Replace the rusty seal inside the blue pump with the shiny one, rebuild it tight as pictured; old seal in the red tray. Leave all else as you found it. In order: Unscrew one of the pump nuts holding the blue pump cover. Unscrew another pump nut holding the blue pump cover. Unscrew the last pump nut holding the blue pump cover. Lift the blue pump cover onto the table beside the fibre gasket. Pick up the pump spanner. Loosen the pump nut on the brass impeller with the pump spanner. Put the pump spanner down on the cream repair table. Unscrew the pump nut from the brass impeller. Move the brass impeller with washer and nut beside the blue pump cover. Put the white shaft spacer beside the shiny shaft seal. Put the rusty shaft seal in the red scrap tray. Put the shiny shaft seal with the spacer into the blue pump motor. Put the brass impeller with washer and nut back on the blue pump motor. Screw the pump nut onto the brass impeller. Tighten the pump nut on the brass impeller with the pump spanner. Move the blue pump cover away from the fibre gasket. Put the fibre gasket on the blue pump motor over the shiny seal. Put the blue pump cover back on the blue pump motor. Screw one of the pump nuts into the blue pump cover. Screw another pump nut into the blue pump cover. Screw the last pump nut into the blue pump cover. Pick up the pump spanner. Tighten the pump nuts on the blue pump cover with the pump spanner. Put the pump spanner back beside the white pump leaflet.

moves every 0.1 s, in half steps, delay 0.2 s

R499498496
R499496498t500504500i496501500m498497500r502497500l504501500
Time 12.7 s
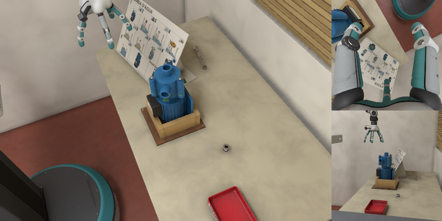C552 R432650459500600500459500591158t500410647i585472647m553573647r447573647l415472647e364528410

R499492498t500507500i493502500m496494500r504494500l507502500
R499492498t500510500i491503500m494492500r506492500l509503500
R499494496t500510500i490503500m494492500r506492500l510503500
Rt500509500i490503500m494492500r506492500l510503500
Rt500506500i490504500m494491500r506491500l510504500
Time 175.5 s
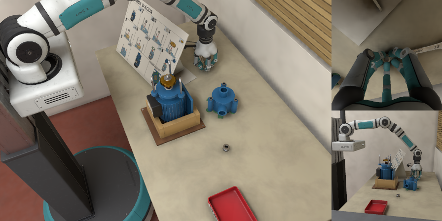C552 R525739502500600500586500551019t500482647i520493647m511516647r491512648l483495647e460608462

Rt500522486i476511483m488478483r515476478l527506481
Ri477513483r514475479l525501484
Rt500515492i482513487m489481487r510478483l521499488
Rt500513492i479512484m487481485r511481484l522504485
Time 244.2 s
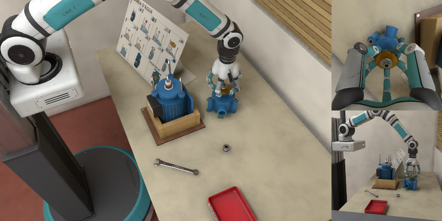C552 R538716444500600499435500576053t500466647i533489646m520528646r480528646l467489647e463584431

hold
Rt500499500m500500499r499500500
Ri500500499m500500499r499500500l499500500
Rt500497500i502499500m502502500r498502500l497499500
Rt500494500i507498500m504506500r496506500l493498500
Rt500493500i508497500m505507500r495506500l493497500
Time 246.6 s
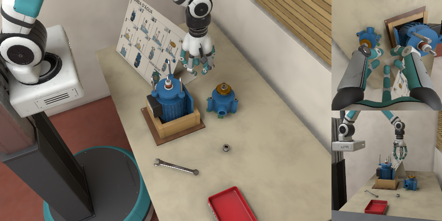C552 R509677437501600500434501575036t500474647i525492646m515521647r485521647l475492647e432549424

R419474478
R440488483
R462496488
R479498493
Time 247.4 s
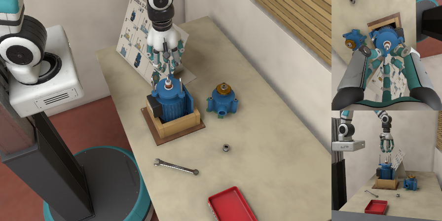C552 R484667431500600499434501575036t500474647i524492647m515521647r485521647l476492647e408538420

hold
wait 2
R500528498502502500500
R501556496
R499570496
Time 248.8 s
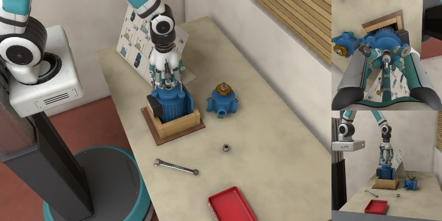C552 R484686431500600500435500576036t500474647i524492647m515521647r485521647l476492647e422543422

Rt500506500i495501500m496495500r502496500l505502500
hold
Rt500506500i495502500m496495500r503495500l505502500
Rt500506500i494502500m496495500r503495500l505502500
Rt500506500m496495500r503495500l505502500
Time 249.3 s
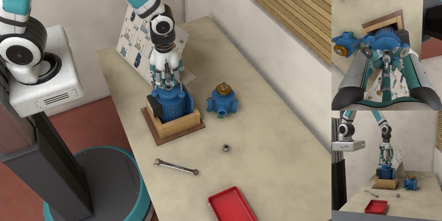C552 R484686431500600500435500576028t500478647i521493647m513517647r487519647l479493647e422543422

Rt500506499i494502499m496494499r503495499l506502499
Rt500501499i494502499m499498498r503495499l501500499
R499500498t500504498i496501498m496495497r502497498l505501498
Rt500508496i491503495m493490494r505492495l510503495
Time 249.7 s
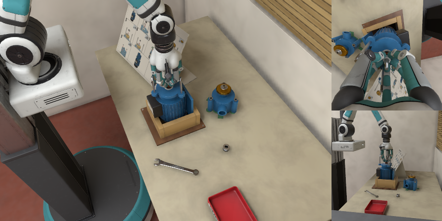C552 R484686431500600500435500576017t500484648i516495647m510514648r490514647l483495648e422543422

Rt500512494i486505491m490486491r508488492l516505491
Rt500513493i485505490m490485489r509487491l517505490
Rt500511495i488504493m491487492r508489493l514505492
Rt500508495i490504494m493488493r506491494l512504493
Ri491504495l512504494
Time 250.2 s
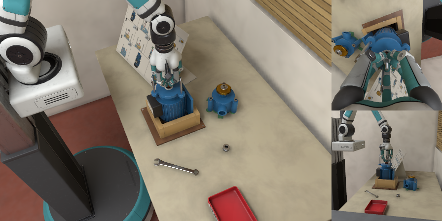C552 R484686430500600500435500576015t500485647i514495646m508513647r491513646l484495647e422543422

hold
Rt500509496
R498496500
R498490500
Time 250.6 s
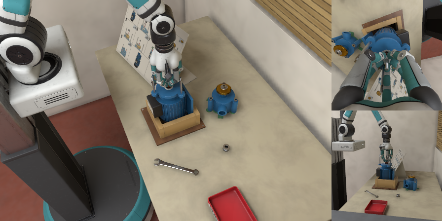C552 R484686430500600500435500576015t500485646i514495647m509513647r491514646l484495647e422543422

R499480498
R499466498
R499454498
R499442498
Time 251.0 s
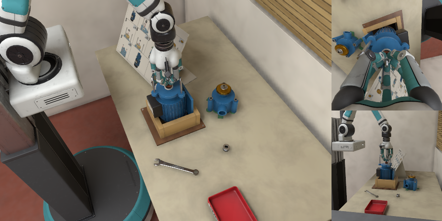C552 R484684430500600500435500576015t500485647i515495647m509513647r491514646l484495647e421543421

R500432498
R506434493500502500500
R516444483500506500500t500510495i489505493m492487492r506490494l513505492
R540458464500510500500t500509495i490505494m493488493r505491495l512505493
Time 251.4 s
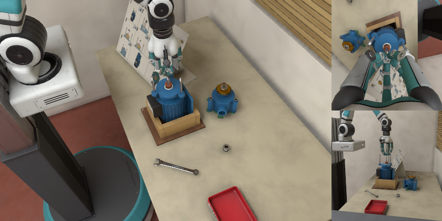C552 R485671430500600500435500576015t500485647i515495647m509513647r491514646l484495647e412539420

R561470451500514500500
R569494445500514502500
R567520444500514502500l512504493
R562554449500512500500i489504494m492487492r506490494
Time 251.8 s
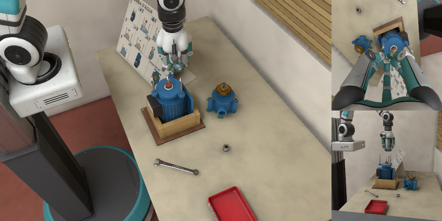C552 R495663423500600500441500581015t500485647i515495647m509513648r491514646l484496647e411539418

R557582452500510498500t500510495i488505493m491486491r507489493l514504492
R555600454499508498500t500511494i486505492m490485490r508487492l515505491
R555606454499508498500i486506491m490484489r508487491l516505490
R557608454500510498500
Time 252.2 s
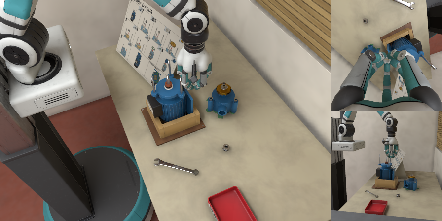C552 R508676412499600501449499586015t500485647i514495646m509513648r491514646l485495647e428546415

R557608454500510498500l515505491
R555608454499508498500
R554606456499508498500
R551596459499508498500
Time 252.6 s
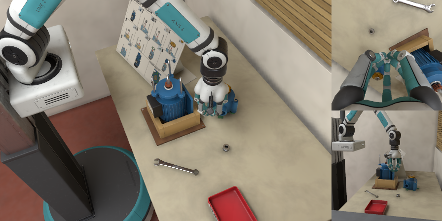C552 R521700402499600501455499589015t500485647i514495646m509513647r491513646l485495646e448562410

R544584463499506498500
R531562475499504498500
R518538484499504498500
R510518492
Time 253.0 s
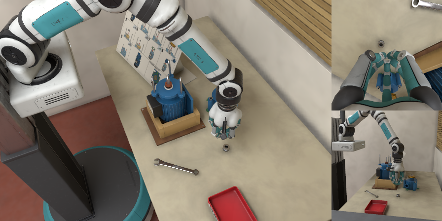C552 R531720394499600500459499591015t500485647i514495646m509513647r491513646l485495646e462581405

R505510495t500508496i491505495m493488493r505491495l511505494
R502504499500500498500
hold
Rl511504494
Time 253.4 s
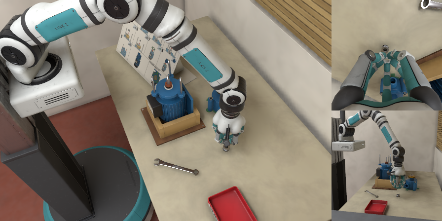C552 R534724392499600500461500592015t500485647i515495647m509513647r491514646l485495647e465587403

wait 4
R498498501
hold
hold
R498498501
hold
R498500500
R502520499
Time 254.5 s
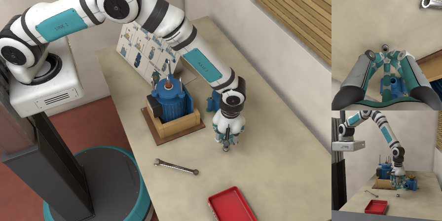C552 R534724392500600500461500592015t500485647i515495647m509513648r491514646l484496647e465587403

R505542497
R503548497
R500538498
R498522500
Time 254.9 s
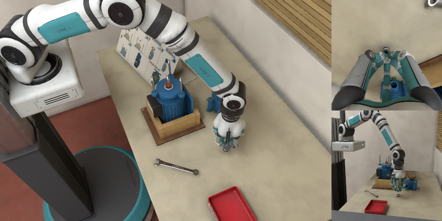C552 R535730392500600500461499592015t500485647i515495647m509513648r491514646l484496647e467591403

R498512501t500506497i493504496m494491494r504493496l509503495
Rt500502499i497501499m498497498r501498499l503501499
R498500500t500499500i501500500m501500500r500501500l499500500
hold
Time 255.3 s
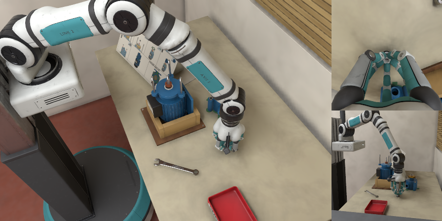C552 R535735392500600500461500592016t500485647i515495647m509513648r491514646l484496647e468596402

Rt500499500m501500500r499500500
Ri501500500m500501500r499500500l499500500
Rt500497499i503499499m502503499r498502499l497499499
Rt500493499i507498499m504506499r496505499l493498499
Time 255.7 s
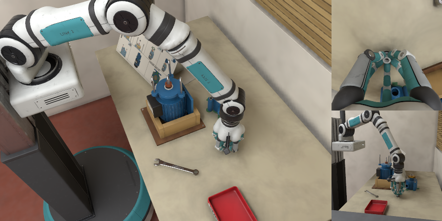C552 R535735392500600500461500592019t500483647i516495647m511514648r490515647l483495647e468596402

Rt500492500i508497500m505507499r495507500l492497500
Rt500494500i506498500m504505499r496505500l495498500
Rm502502500r498502501
Ri501500500
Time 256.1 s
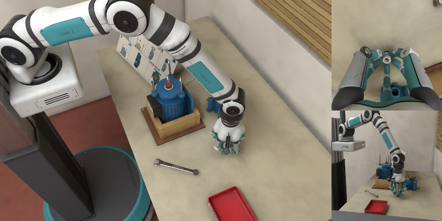C552 R535735392500600500461500592032t500476647i523493646m514520647r486520646l476493646e468596402

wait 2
R498474501t500498500i502499500m501501500r499501500l498499500
R495446503
R487424511500502500500
R475412519500504500500
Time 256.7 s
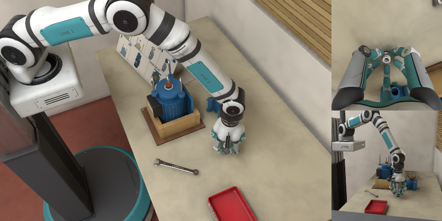C552 R535734392500600500461500592036t500474647i525492646m515521647r485521647l475492646e468594403

R465398526
R457390531500504500500
R457386533
R457386533500504502500
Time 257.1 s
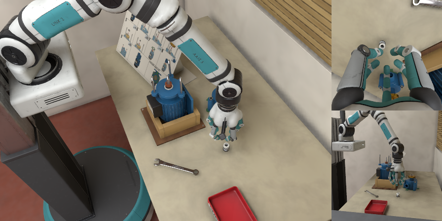C552 R530715395500600500462500593038t500472647i526491646m516522647r484522647l474492646e461578405

R456386535500504502500
R455386534501504502500
R455386534501504502500
R452392536500504502500
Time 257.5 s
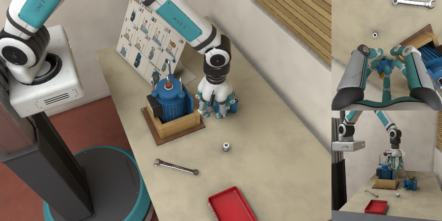C552 R521691402501600500465501594039t500472647i526491646m516522647r484522647l474492646e446559410

R442408543500504502500
R432430551501504502500
R421460561501504502500
R413486567
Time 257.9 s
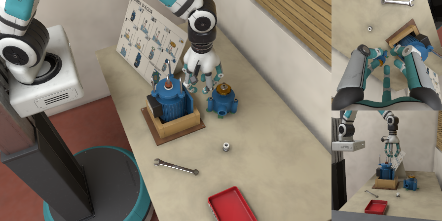C552 R510669411501600499468501595039t500472647i526491646m516522647r484522647l474492646e428546415

R416504564500502500500
R427512554
R447512539501502502500
R468508523
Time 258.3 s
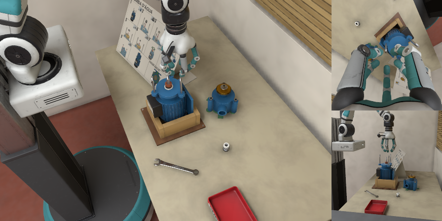C552 R493664424501600499470501595039t500472647i526491646m516522647r484522647l474492646e412539418

R483504512
R488502505
hold
R498498500
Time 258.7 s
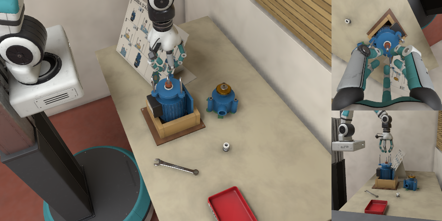C552 R485666430500600500471500596039t500472647i526491646m516522647r484522647l474492646e408538420

hold
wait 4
R499500496
hold
hold
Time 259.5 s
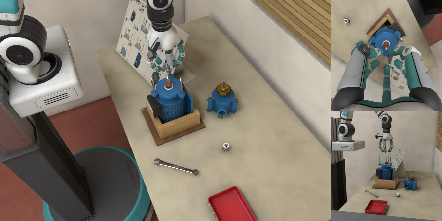C552 R484667431500600500471500596039t500472647i526491646m516522647r484522647l474492646e408538420

hold
R499522498500500498500
R501546496
R501566496
R500574498
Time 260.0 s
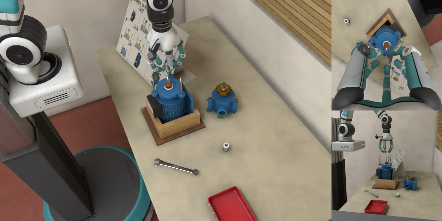C552 R484668431500600500471500596039t500472647i526491646m516522647r484522647l474492646e409538420

R498566500
R498548500
R499532498
R499524498i500501500
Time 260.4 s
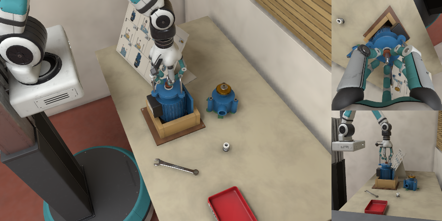C552 R485683430500600500471500596039t500472647i526491646m516522647r484522647l474492646e420542421

R496516499
R498510500
hold
hold
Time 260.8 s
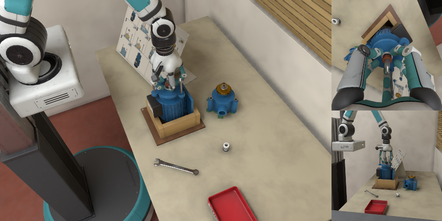C552 R485689430500600500471500596039t500472647i526491646m516522647r484522647l474492646e425544422

Rt500502500i499501500m498498500r502498499l501500500
Rt500505500i496502500m497496500r503495500l504501500
Rm497496500
Rt500505500i496502500m497495500r503496500l504501500
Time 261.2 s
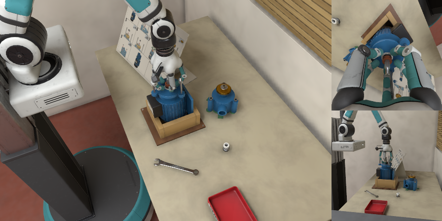C552 R485690430500600500471500596037t500473647i526491646m516521647r484521647l474492646e425545422

Rt500505500i496502500m496495500r504496500l504501500
Rt500505500i495502500m496495500r504496500l504501500
Rt500505500i495502500m496495500r504496500l504502500
Rt500503500i495502500m499499499r501499499l505502500
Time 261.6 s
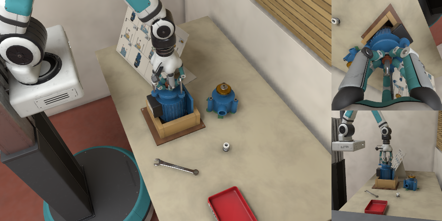C552 R485690430500600500471500596024t500480647i521493647m512516647r488516647l479493647e425545422

Rt500500499i495502500l505502500
Rt500502499i499501499m497496498r502497498l501500499
Rt500507497i493503496m492490495r507491496l507502496
Rt500512495i486504492m489485491r511486492l513504492
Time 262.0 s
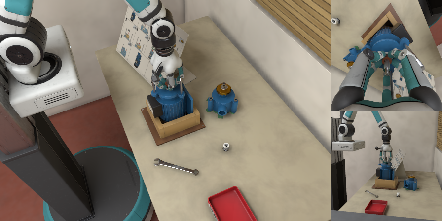C552 R485690430500600500471500596022t500481647i517494648m512516647r488516647l482495647e425545422

Rt500515492i482506489m487482487r513483488l518506489
hold
Rm487483488l517505490
hold
Ri484506490
R499496498
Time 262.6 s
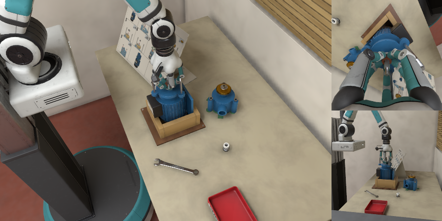C552 R485690430500600500471500596018t500483647i516494646m511514647r490514647l483495646e425545422

R499490498
R499480498
R499468498
R499458498
R499448498
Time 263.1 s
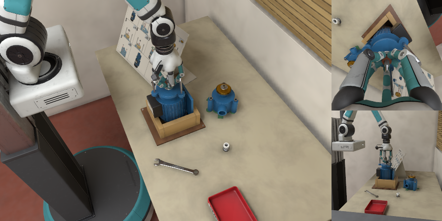C552 R485687430500600500471500596019t500483647i516494646m511514647r490514647l483495646e424544422

R499440498
R499434498
R501432496
R506448483500504500500i484507490m486484488l517503490
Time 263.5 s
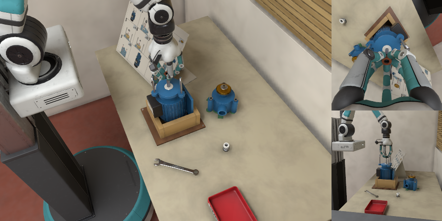C552 R484676430501600500471500596018t500483647i516494646m511514647r490514647l483495646e415540421

R513470464500508500500
R526486436500516500500
R540496413500524500500
R547506394500528502500
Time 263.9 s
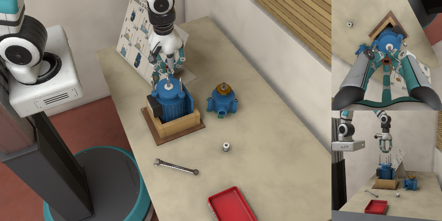C552 R487666425501600500475500597019t500483647i516495646m510514647r489514647l483494646e408538419

R549514386500528500500
R548528388500526500500
R545544392498522500500
R544558396498518500500
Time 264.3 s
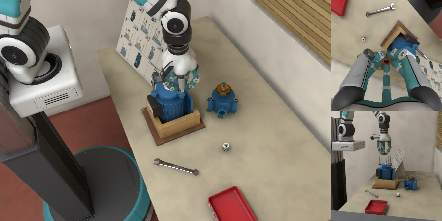C552 R497668403500600501495499600019t500483647i516495646m510514647r489514647l483494646e417541413

R543568401498516500500
R542574405499516498500
R539576407499516498500i484505490m487484488r514485488l517505490
R539574407498516500500
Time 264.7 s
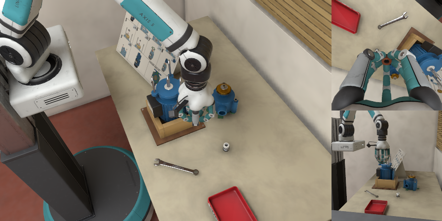C552 R507681381500600501509499600019t500483647i516495646m510514647r489514647l483494646e432550403

R541574407498514500500
R541574407499514498500
R539574407499516498500
R539574407499516498500
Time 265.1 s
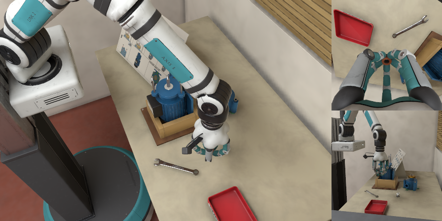C552 R516698361499600501520499598019t500483647i516494646m510514647r490514647l483495646e446564391

R541574409499514498500
R537566418498512500500
R531556431498512500500
R522540452497508497500
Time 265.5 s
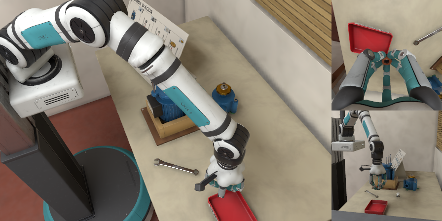C552 R525714340500600501531499595019t500483647i516494646m510514647r490514647l483495646e455584379

R513524470499506498500
R506510485
R504506493i484506490m488483489r513484488
hold
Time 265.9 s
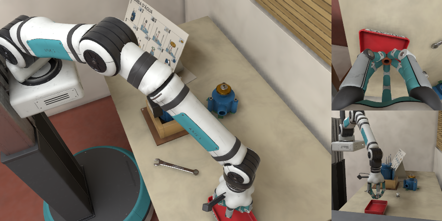C552 R530722331500600501537499593019t500483647i516494646m510514647r490514647l483495646e458598373

R500500500498500500500
R498496500
R498496501
hold
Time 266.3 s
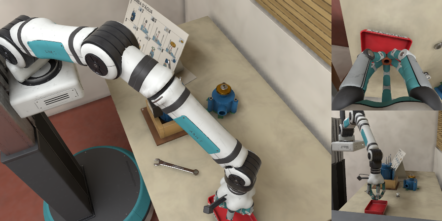C552 R530723330500600500537500593018t500483647i516494646m511514648r490514647l483495646e459600372

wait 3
R497496503
hold
Ri484507490m487484488l517504490
hold
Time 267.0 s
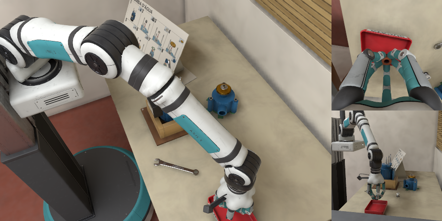C552 R530722330500600500537500593018t500483647i516494646m511514648r490514647l483495646e459600373

hold
R500520498
R503542497
R503554495
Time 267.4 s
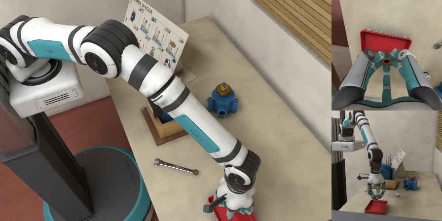C552 R530723330500600500537500593018t500483647i516495646m510514647r490514647l483495646e459600373

R503552495
R500542498
R498528501
R498514501
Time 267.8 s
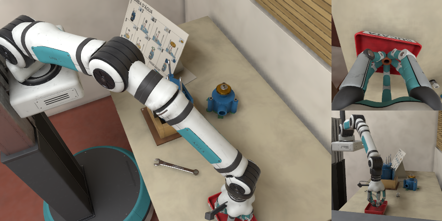C552 R531734329500600500537500593018t500483647i516495646m510514647r490514647l483495646e461610371

R498508501t500511495i488505493m490488492r510488492l513503493
R500502500t500504499i496502498m496496498r504496498l505501498
Rt500499500i501500500m501500500r500501500l499500500
hold
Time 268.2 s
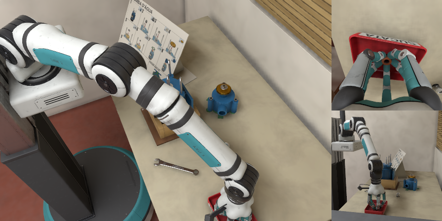C552 R531738329500600500537500593019t500482647i516494646m510514648r489514647l483495646e461614371

Rt500499499m500500499r500500499
Ri500500499m500501499r500500499l499500499
Rt500497499i502499499m501502499r498502499l497499499
Rt500494500i506498500m504506500r496505500l494498500
Rt500495500m503505500r496505500
Rt500498500i503499501m502503500r498503500l497499501
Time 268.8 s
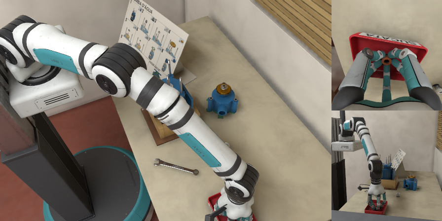C552 R531738329500600500537500593024t500480647i518494646m512516647r488516647l480494646e461614371

Rr500501500l500500501
hold
Rm499499499
Rl501500500
hold
R498494501t500499500i502500500m501501500r499501500l499499500
R498474501
